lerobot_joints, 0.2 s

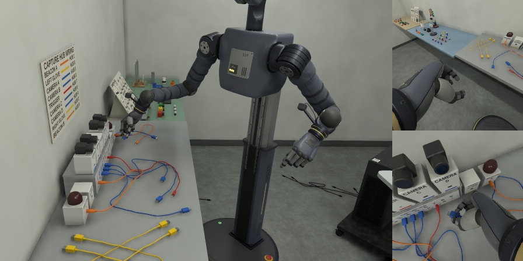R joints -11 36 2 107 20 -65 105, 473 -389 117, 47 46 -76, 23 -89 -40, 0, tips 17 36 124, 15 62 125, 6 40 64, -9 38 59, -20 38 54. L joints -46 13 52 137 70 -67 8, 264 372 240, 19 -49 -85, -93 -37 0, 17, tips 15 -24 124, 15 -69 125, 6 -43 74, -10 -40 66, -22 -39 59. Torso joints 909. Base. Camera 1181 874 776, -63 -67 -40, -74 67 5
{"right_j1.pos": -11.3, "right_j2.pos": 35.7, "right_j3.pos": 2.2, "right_j4.pos": 107.3, "right_j5.pos": 20.1, "right_j6.pos": -65.3, "right_j7.pos": 104.7, "right_grip.pos": 0, "right_thumb_x.pos": 16.7, "right_thumb_y.pos": 35.7, "right_thumb_z.pos": 123.8, "right_index_x.pos": 15.4, "right_index_y.pos": 61.6, "right_index_z.pos": 124.9, "right_middle_x.pos": 5.9, "right_middle_y.pos": 39.9, "right_middle_z.pos": 64.0, "right_ring_x.pos": -9.3, "right_ring_y.pos": 38.3, "right_ring_z.pos": 58.9, "right_little_x.pos": -20.1, "right_little_y.pos": 38.1, "right_little_z.pos": 53.9, "left_j1.pos": -45.6, "left_j2.pos": 12.6, "left_j3.pos": 51.6, "left_j4.pos": 136.7, "left_j5.pos": 70.3, "left_j6.pos": -67.3, "left_j7.pos": 8.3, "left_grip.pos": 18, "left_thumb_x.pos": 15.2, "left_thumb_y.pos": -24.4, "left_thumb_z.pos": 124.4, "left_index_x.pos": 14.8, "left_index_y.pos": -69.2, "left_index_z.pos": 125.4, "left_middle_x.pos": 6.2, "left_middle_y.pos": -43.5, "left_middle_z.pos": 73.9, "left_ring_x.pos": -9.6, "left_ring_y.pos": -40.4, "left_ring_z.pos": 65.6, "left_little_x.pos": -21.6, "left_little_y.pos": -38.7, "left_little_z.pos": 59.3, "t1.pos": 909.0, "forward.pos": 0.0, "left.pos": 0.0, "turn_left.pos": 0.0}

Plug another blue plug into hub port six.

{"right_j1.pos": -7.2, "right_j2.pos": 29.1, "right_j3.pos": -0.4, "right_j4.pos": 107.2, "right_j5.pos": 8.1, "right_j6.pos": -71.4, "right_j7.pos": 112.9, "right_grip.pos": 0, "right_thumb_x.pos": 21.3, "right_thumb_y.pos": 73.9, "right_thumb_z.pos": 102.3, "right_index_x.pos": 24.0, "right_index_y.pos": 23.6, "right_index_z.pos": 103.1, "right_middle_x.pos": 5.8, "right_middle_y.pos": 39.9, "right_middle_z.pos": 64.0, "right_ring_x.pos": -9.4, "right_ring_y.pos": 38.0, "right_ring_z.pos": 58.3, "right_little_x.pos": -19.3, "right_little_y.pos": 38.2, "right_little_z.pos": 54.2, "left_j1.pos": -45.6, "left_j2.pos": 12.6, "left_j3.pos": 51.6, "left_j4.pos": 136.7, "left_j5.pos": 70.4, "left_j6.pos": -67.3, "left_j7.pos": 8.2, "left_grip.pos": 17, "left_thumb_x.pos": 15.1, "left_thumb_y.pos": -24.5, "left_thumb_z.pos": 124.4, "left_index_x.pos": 14.6, "left_index_y.pos": -68.7, "left_index_z.pos": 125.3, "left_middle_x.pos": 5.8, "left_middle_y.pos": -43.3, "left_middle_z.pos": 73.7, "left_ring_x.pos": -9.7, "left_ring_y.pos": -39.7, "left_ring_z.pos": 65.1, "left_little_x.pos": -21.4, "left_little_y.pos": -38.7, "left_little_z.pos": 59.4, "t1.pos": 909.0, "forward.pos": 0.2, "left.pos": 0.0, "turn_left.pos": 0.0}
